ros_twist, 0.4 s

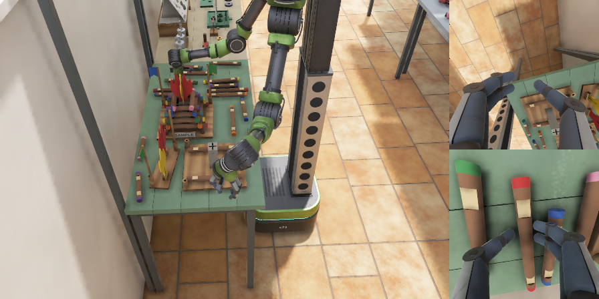R 591 -264 845, 0 10 -99, 0 99 10, 30, tips 0 -24 145, 12 23 147, -12 23 147. L 341 735 1082, 0 0 -100, 93 -37 0, 31, tips 0 25 145, 12 -23 147, -12 -23 147. Base. Camera 325 1640 2203, 1 -71 -71, -100 3 -4

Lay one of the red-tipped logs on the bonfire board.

right_twist: {linear: {x: -0.001, y: 0.000, z: -0.012}, angular: {x: 0.00, y: 0.00, z: 0.00}}
right_gripper: {position: 0.030}
right_thumb: {thumb_x: 0.000, thumb_y: 0.000, thumb_z: 0.000}
right_index: {index_x: 0.000, index_y: 0.000, index_z: 0.000}
right_middle: {middle_x: 0.000, middle_y: 0.000, middle_z: 0.000}
left_twist: {linear: {x: 0.000, y: 0.000, z: 0.000}, angular: {x: 0.00, y: 0.00, z: 0.00}}
left_gripper: {position: 0.031}
left_thumb: {thumb_x: 0.000, thumb_y: 0.000, thumb_z: 0.000}
left_index: {index_x: 0.000, index_y: 0.000, index_z: 0.000}
left_middle: {middle_x: 0.000, middle_y: 0.000, middle_z: 0.000}
cmd_vel: {linear: {x: 0.000, y: 0.000}, angular: {z: 0.000}}
